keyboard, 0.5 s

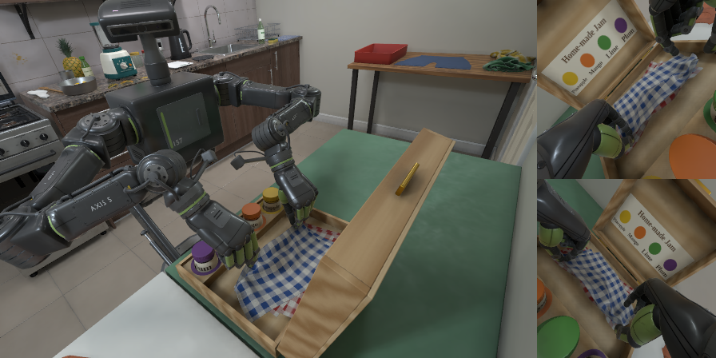R -93 424 355, 0 100 0, 91 0 -41, 20, tips 15 22 124, 15 71 126, 7 44 74, -10 40 66, -21 39 59. L 27 468 494, 0 100 0, -58 0 82, 0, tips 15 -41 123, 17 -54 124, 7 -45 62, -10 -43 56, -22 -42 51. Base. Camera 505, -5 56 83, 100 8 0

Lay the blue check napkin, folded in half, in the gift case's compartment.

R> x1 L> d6 r15 s6 e6 l2 thumb -1 19 5 index -3 -18 5 middle 0 3 8 ring 0 4 8 little 0 3 6
